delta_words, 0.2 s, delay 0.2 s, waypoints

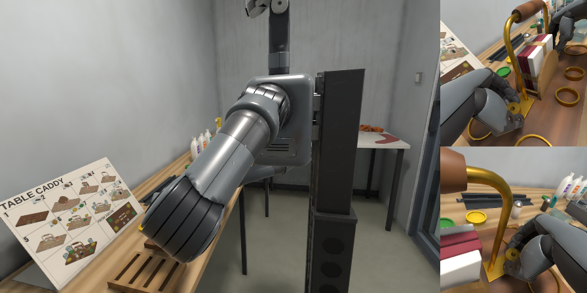R -113 494 928, -34 94 -9, -42 -7 91, 20, tips 17 29 123, 25 65 124, 6 66 124, -14 43 57. L -181 494 710, 25 94 25, 56 7 -82, 19, tips 17 -30 123, 25 -64 124, 6 -66 124, -13 -42 57. Base. Camera 545, -2 27 96, 100 6 0

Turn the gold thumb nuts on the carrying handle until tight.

R up 1 away 2 cw 4 open 2t501500500i500501500m500502500r500500500 L right 1 up 1 away 2 cw 4 tipright 1 open 2t499500500i500499500m500499500r500501500 B500500500
